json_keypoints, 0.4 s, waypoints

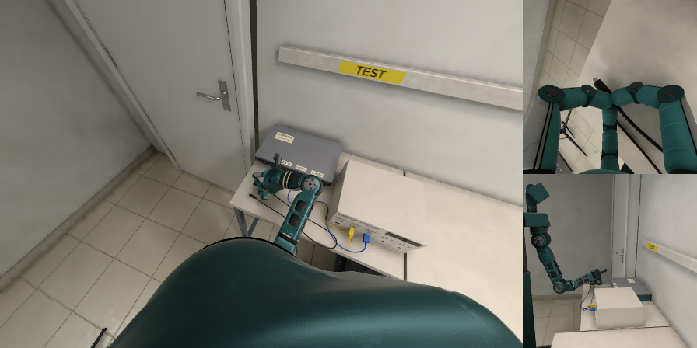R 464 -125 840, 42 42 -81, -57 -57 -59, 2, tips 0 -6 134, 9 5 137, -9 5 136. Base. Head -17 55. Camera 99 -21 1467, 55 -17 -82, -30 -96 0
{"arm": {"points": [413.5, -175.1, 936.8, 469.7, -118.3, 846.7, 457.4, -130.8, 833.7], "thumb": [0.0, -6.1, 133.7], "index": [9.4, 5.4, 136.6], "middle": [-9.3, 5.4, 136.4]}, "base": [0.0, 0.0, 0.000], "head": [-0.300, 0.960]}

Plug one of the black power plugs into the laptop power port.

{"arm": {"points": [374.7, -172.5, 944.0, 469.8, -141.5, 876.8, 458.4, -147.0, 861.3], "thumb": [0.0, -2.1, 131.7], "index": [-1.6, -0.6, 128.6], "middle": [1.7, -0.6, 128.4]}, "head": [-0.297, 0.959]}
